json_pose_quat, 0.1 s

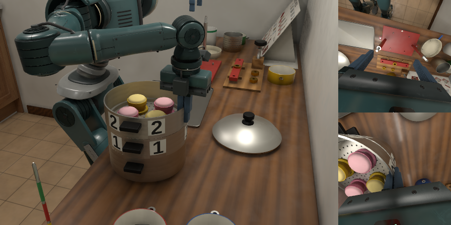R 423 -366 160, -1 0 -100, 100 -4 -1, 2. L 282 281 298, 0 0 -100, 0 100 0, 110. Base. Camera 601 -1021 552, -27 83 -49, 95 32 0
{"right": {"position": [0.423, -0.366, 0.160], "rotation": [0.003, -0.722, -0.692, 0.003], "gripper": 0.002}, "left": {"position": [0.282, 0.281, 0.298], "rotation": [0.000, 0.000, -1.000, 0.000], "gripper": 0.110}, "base": [0.000, 0.000, 0.000]}

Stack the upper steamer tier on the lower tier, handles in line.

{"right": {"position": [0.423, -0.366, 0.161], "rotation": [0.005, -0.722, -0.692, 0.006], "gripper": 0.000}}
